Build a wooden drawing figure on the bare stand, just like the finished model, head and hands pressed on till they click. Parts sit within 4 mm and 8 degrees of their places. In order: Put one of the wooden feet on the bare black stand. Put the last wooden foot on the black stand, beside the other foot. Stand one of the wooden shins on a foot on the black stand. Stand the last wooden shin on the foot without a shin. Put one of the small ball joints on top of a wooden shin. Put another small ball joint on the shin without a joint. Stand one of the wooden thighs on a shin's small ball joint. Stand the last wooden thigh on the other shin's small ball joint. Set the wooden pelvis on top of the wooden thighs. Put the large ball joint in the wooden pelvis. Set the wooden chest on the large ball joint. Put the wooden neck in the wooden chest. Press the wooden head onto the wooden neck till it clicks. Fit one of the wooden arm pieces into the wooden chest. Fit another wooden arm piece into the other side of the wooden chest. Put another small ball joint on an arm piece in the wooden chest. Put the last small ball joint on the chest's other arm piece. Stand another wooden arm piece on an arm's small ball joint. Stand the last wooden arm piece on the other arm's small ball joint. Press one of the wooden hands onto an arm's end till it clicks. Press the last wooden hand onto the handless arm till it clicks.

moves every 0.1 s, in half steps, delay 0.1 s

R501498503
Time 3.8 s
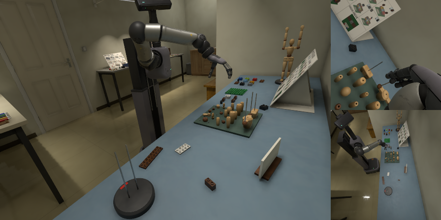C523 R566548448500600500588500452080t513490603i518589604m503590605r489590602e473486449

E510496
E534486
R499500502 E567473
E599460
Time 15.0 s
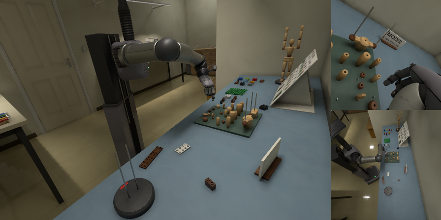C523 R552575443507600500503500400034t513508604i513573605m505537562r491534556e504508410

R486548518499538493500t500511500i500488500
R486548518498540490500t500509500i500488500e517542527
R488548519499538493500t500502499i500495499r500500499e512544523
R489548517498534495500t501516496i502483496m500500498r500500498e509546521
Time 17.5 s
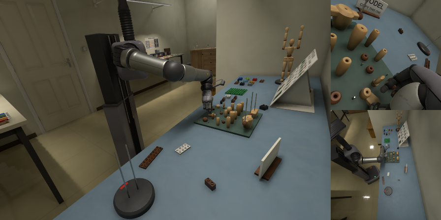C523 R554594444513599494460499408012t512522605i513556605m505537562r491534555e507529418

R499500502
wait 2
R499504502
R497510501
R497518501502502501500
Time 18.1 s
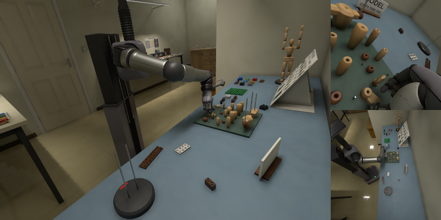C523 R554596444513599494460499408012t512522605i513556605m505537562r491534555e507530419

R499522502
R499520502
R499514502
hold
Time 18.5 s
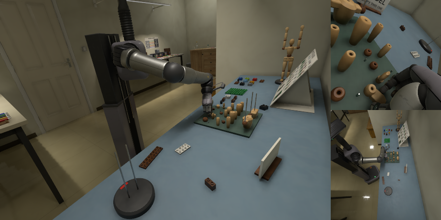C523 R554599444512599495459500409012t512522605i513556605m505537562r491534555e507531420

hold
hold
R499500502t500506500i500497500
Ri500496500
Rt500507499
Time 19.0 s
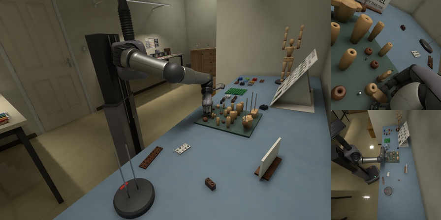C523 R554599444513599495459500409008t513524605i513554605m505537562r491534555e507531420

Rt500507499i500496500
Rt500505499i500498500
Rt501509498i501492498m500500499r500500499
Rt501514495i502487495m500500497r500500497
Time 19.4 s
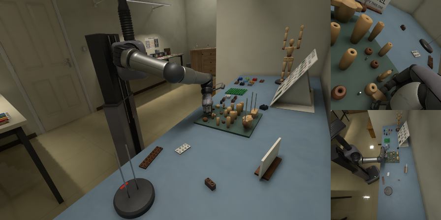C523 R554599444513599495459500409007t512526605i513553606m505537562r491534555e507531420

Rt501516495i502486495
Rt501517494i502486495m500500497
Rm500500497r500500498
R497498501t502516495r500500498
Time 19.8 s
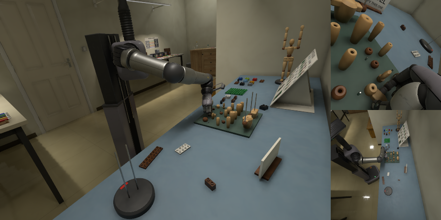C523 R554599444513599495459500409005t512527605i513552605m505537558r491534552e507531420

R497492501m500500497r500500498
R499486502
R499478502m500500498r500500498e498496495
R499474502m500500498e497494492
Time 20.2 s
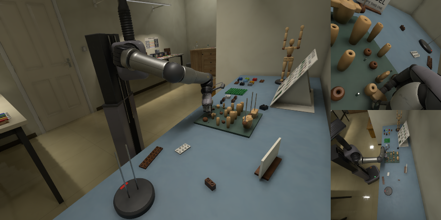C523 R554597444512599495459500409005t512527605i513552605m505537555r491534550e507531419

R500476500e497494492
R500480500m500500498r500501498
hold
hold
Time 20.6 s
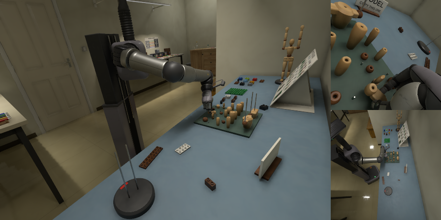C523 R554594444512599495459500409005t512527605i513552605m506537553r491535548e507530418

hold
Rm500501499r500501499
hold
R499498502
R500492500
R499484497498498499500
R497470486498492499500
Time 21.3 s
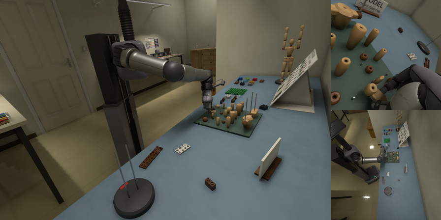C523 R554593444512599495459500409006t512527605i513552605m506538552r491536547e507529418

R496460474500488500500e492456468
R488450456500488500500e485436454
R477446441500490500500e470434442
R462450425e453450432
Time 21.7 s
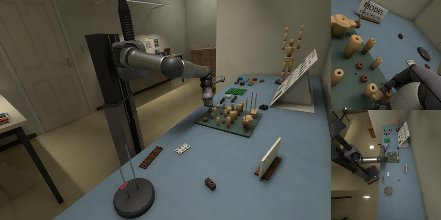C523 R553586438513599495466500406006t512527605i513552605m506538552r491536547e504520410

R450458414500502500500e439464429
R439470409500510500500e426476428
R431480406499516502500e418482431
R425486405499520502500e412492437
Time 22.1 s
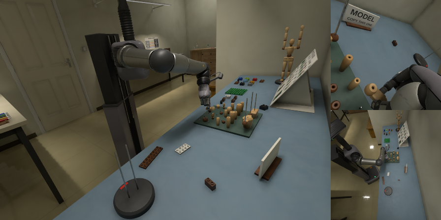C523 R544579422514599495464500407006t512527605i513552605m506538552r491536547e491514397

R423488405499522502500
R424488403499524502500
R424486403499524502500
R423486405499522502500
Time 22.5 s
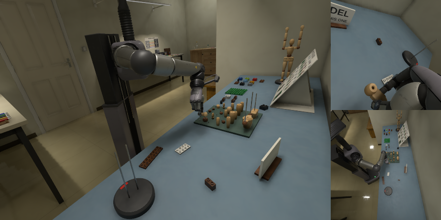C523 R528577401512599493450500414006t512527605i513552605m506538552r491536547e474513388

R422482406499520502500
R423476411500516500500
R421470415500514500500
R419460420
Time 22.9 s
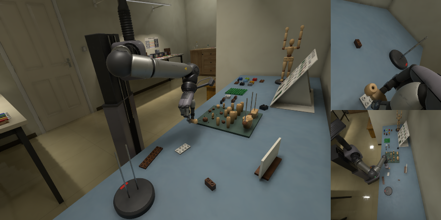C523 R516574386511599492441500419006t512527605i513552605m506538552r491536547e455511383

R417454424499506502500
R416448426
R416446426e396504515
R414446427499502502500e399502523
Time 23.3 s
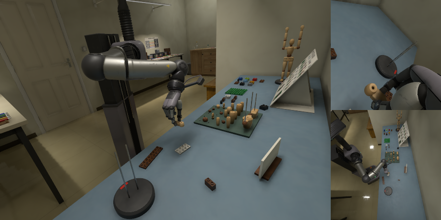C523 R499564370510599493439500421006t512527605i513552605m506538552r491536547e434512384

R414444427
R416446426
R417450424
R416456421499500502500
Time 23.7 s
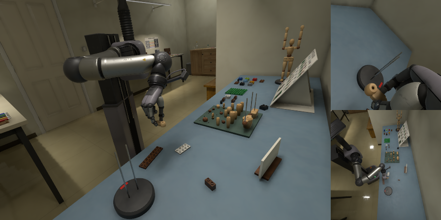C523 R484555356510599493438500421006t512527605i513552605m506538552r491536547e419513390

R418460422
R424470427
R434480435
R447490450
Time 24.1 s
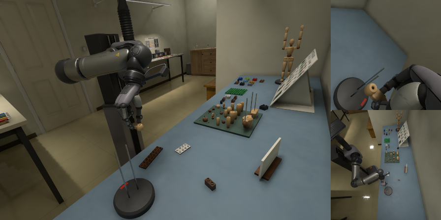C523 R471550344510599493438500421006t512527605i513552605m506538552r491536547e410513395

R464496463
R479500478
R490504492
hold
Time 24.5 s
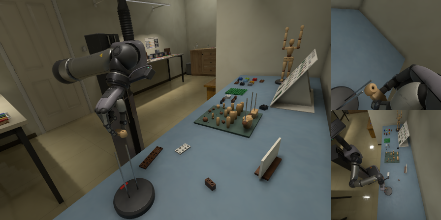C523 R464549337510599492438500421006t512527605i513552605m506538552r491536547e408513396

hold
R502500501
hold
hold
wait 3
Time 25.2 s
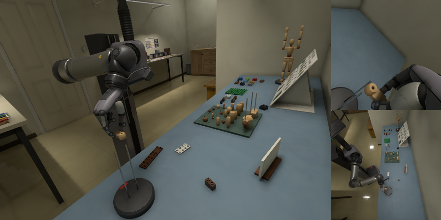C523 R464550337510599492438500421006t512527605i513552605m506538552r491536547e408513396

R504498502
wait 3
R501502503
R504506502
R504514500499502502500
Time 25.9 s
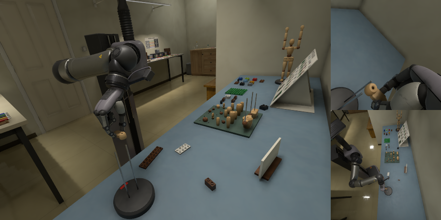C523 R465550337510599492438500421006t512527605i513552605m506538552r491536547e408513396

R504518500
R504520500500504500500
R504518502
R504514502
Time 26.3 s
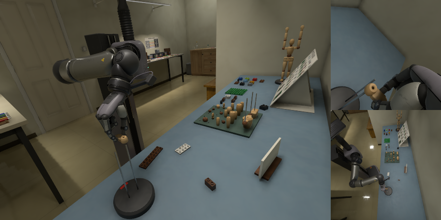C523 R465554336509599492437500423006t512527605i513552605m506538552r491536547e409514396

R501512503
R501508503t503516495r500501500
R501506503
hold
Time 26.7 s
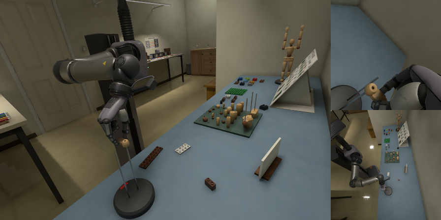C523 R465556336509599492437500423006t513527605i513552605m506538552r491536547e409514396

hold
hold
R502504501
R502512501
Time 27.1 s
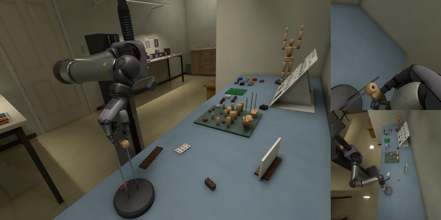C523 R465556337509599492437500423006t514527605i513552605m506538552r491537547e409514396

R502530501
R501548503
R501570503
R502584501
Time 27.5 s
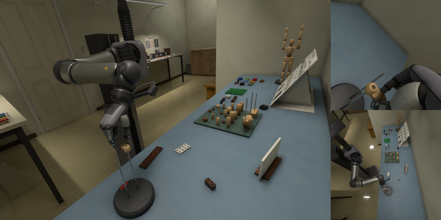C523 R465563337509599492437500423006t514527605i513552605m506538552r491537547e409514395

R502592501
R501596503
R503596503
R503594503
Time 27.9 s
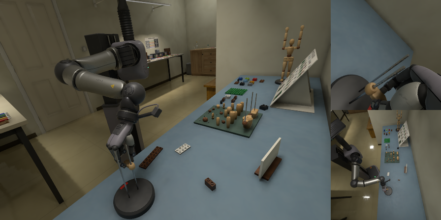C523 R465582337509599492436499423006t514527605i513552605m506538552r491537547e413515393

R501582503
R502568501
R502544501t500515495
R502524501
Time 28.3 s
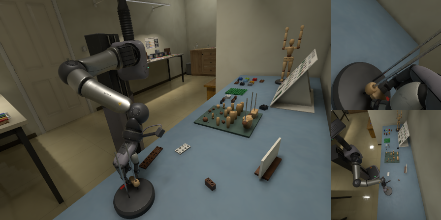C523 R465595337509599492436499423005t514527605i513552605m506538552r491537547e418515391

hold
hold
R503500503
hold
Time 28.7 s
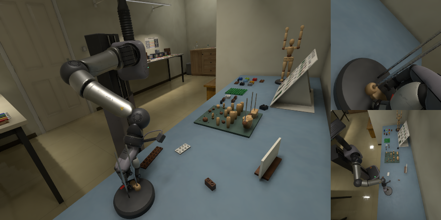C523 R465597337509599492436499423005t513527605i513553605m506538552r491537547e418515390

hold
R502498501500494500500
R500498500500490500500
R500500500500486500500
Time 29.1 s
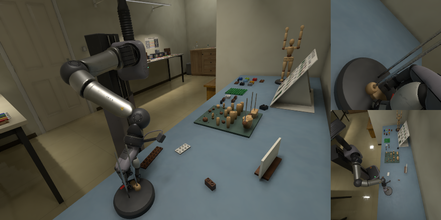C523 R465597337509599492439499421005t513527605i513553605m506538552r491537547e418515391

R500500500500486500500
hold
hold
hold
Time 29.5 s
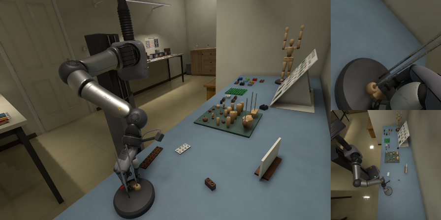C523 R465597336510599493443500418005t513527605i513553605m506538552r491537547e416515391

Rt501511497i502489497
Rt500504499i500496499
Rt500499500i500501500
Rt500498500i500502500
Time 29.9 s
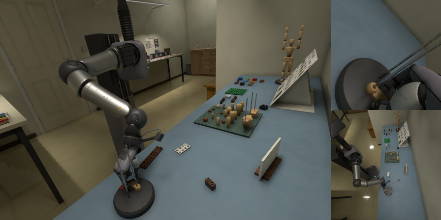C523 R465597336510599493444500417006t513527605i513554605m506538552r491537547e416515391

Rt500497500i500502500
hold
hold
Rt500498500i500499500m500499504r500499503
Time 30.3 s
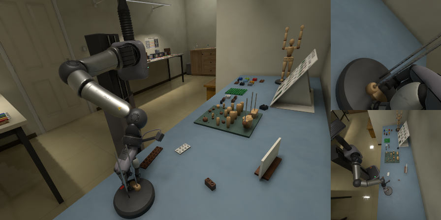C523 R465597336510599493444500417010t513524605i513556605m506538552r491537547e416515391

Ri500499500
Rm500500502r500499503
R499494502m500500501
R499488502
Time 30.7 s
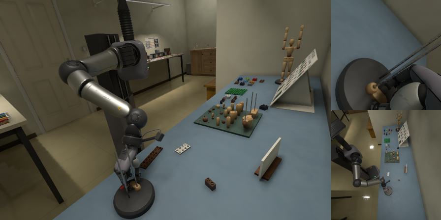C523 R465597336510599493444500417011t513523605i513555606m506537555r491535550e416515391

R498482504i500501500m500500502r500499502
R498474510r500499503
R500468520t500497500i500503500m500500502r500499504
R511464535499496502500i500503500m500500502r500499503
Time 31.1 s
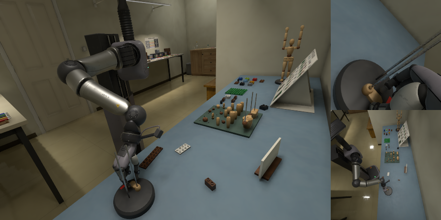C523 R465592339510599493444500417013t513521605i513557606m506537557r491534553e414515393

R527464548499494502500t500497500r500500502
R550468567500492500500t500494500i500505500m500500502
R567474578500492500500t500497500i500503500r500500501
R580478588500490500500t500492500i500508500m500500502
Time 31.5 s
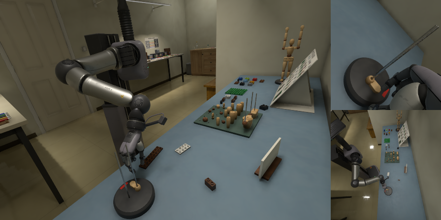C523 R474587351510599493448499415020t512517605i513562606m506537559r491534555e413514393

R587482591500488500500t500498500i500502500m500500503
R590484595500488500500t500492500i500508500
R592486595500488500500t500498500i500502500
R592488595500486500500t500494500i500506500
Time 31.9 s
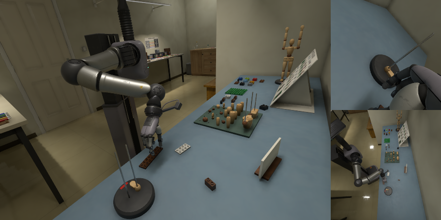C523 R488584365510599493454499411029t512511605i513568606m506537562r491534555e423514388

R592490595503486499500
R592492595503484499500
R592492595501484498500
R590494595500484500500
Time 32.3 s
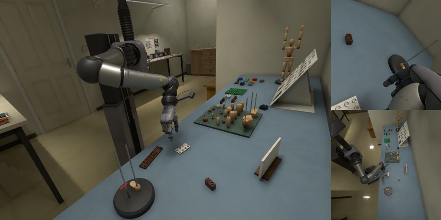C523 R505583383511599495462499407034t512508605i513571606m506537562r491534555e442513383

R590494595500484500500
R590494595501484498500
R590494596501484498500
R587496597501486498500
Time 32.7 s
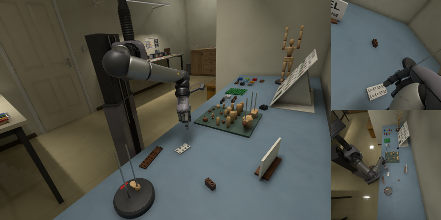C523 R521582400512599496472499404034t512508605i513571606m506537562r491534555e465510385

R586498599500488500500
R585502601501490498500
R584504600503492499500
R583506602503492499500
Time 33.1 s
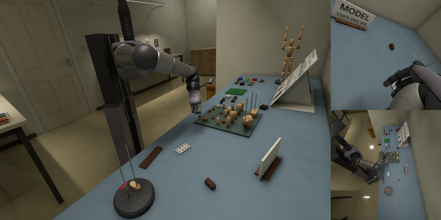C523 R537582418513599496478499402034t512508605i513571606m506537562r491534555e487509394

R580506603501492498500
R578508604
R575510605501496498500
R572514608e566550591
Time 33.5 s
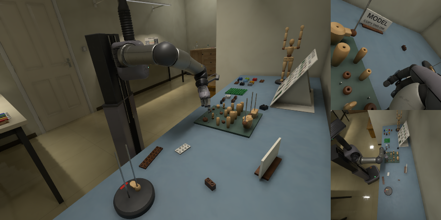C523 R553584439513599497482500402034t512508605i513571606m506537562r491534555e504511410

R568518611e557554596
R564520610e553550607
R563520609e548534618
R557524602500500500500e535530617
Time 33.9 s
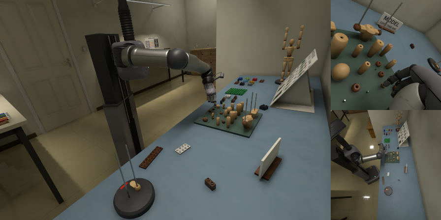C523 R564588456513599497482500402034t512508605i513571606m506537562r491534555e514519429

R549526590e526528613
R538528568e513526592
R527524548499500497500e508524575
R516520529
